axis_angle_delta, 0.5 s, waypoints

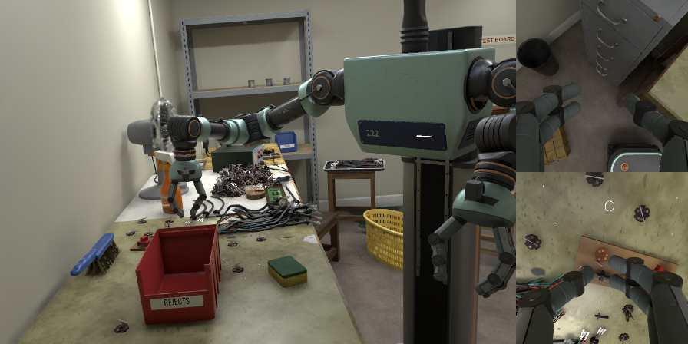R 443 -480 114, 8 -2 -100, 84 -53 8, 15, tips 0 -17 146, 12 15 147, -12 15 147. L 496 306 172, 56 -4 -83, -3 -100 3, 47, tips 0 33 145, 12 -31 146, -12 -31 146. Base. Camera 1127 552 502, -67 -71 -23, -71 70 -7

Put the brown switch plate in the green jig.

right position: -1.0 -2.4 -3.3; rotation: 0.18 0.86 -0.47 5.7; gripper: 1.5; thumb: 0.0 0.0 0.0; index: 0.0 0.0 0.0; middle: 0.0 0.0 0.0
left position: 0.0 0.0 0.0; rotation: -0.98 0.09 0.17 0.1; thumb: 0.0 0.0 0.0; index: 0.0 0.0 0.0; middle: 0.0 0.0 0.0
base: 0.0 0.0 0.0
